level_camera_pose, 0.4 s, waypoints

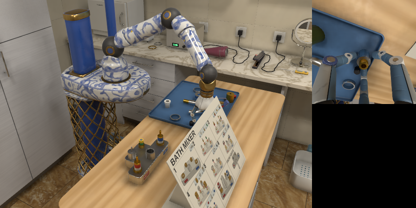R 213 771 1104, -1 100 1, -63 0 -77, 43, tips 0 -29 146, 26 15 147, -25 15 147. Base. Camera 810, -1 52 86, 100 2 0
R553693526499600501437500423043t500500500i500500500m500500500 B500500500

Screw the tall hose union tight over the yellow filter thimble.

R553693526499600501437500423025t500508500i492495500m506496500
